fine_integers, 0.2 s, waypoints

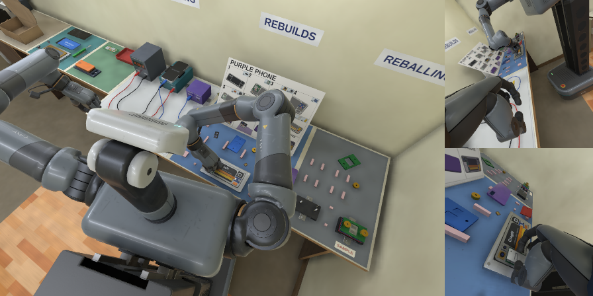R 350 7 23, 0 0 -100, -40 -92 0, 8, tips 17 29 107, 25 63 109, 6 44 65, -13 42 58. L 387 538 144, -1 0 -100, -13 99 0, 4, tips 17 -32 108, 25 -60 109, 6 -44 75, -13 -40 66. Base. Camera -35 -150 843, 50 14 -85, 29 -96 1
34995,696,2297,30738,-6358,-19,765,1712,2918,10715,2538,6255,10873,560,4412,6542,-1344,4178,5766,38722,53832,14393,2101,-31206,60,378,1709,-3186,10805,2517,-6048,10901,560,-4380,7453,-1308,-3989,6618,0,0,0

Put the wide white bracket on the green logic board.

34669,829,1502,30738,-6368,-19,0,1748,3211,10599,2547,5948,10750,560,4413,6532,-1322,4106,5831,38712,53850,14414,2103,-31206,61,371,1718,-3191,10805,2579,-6048,10900,560,-4381,7463,-1331,-4008,6547,-1,0,9
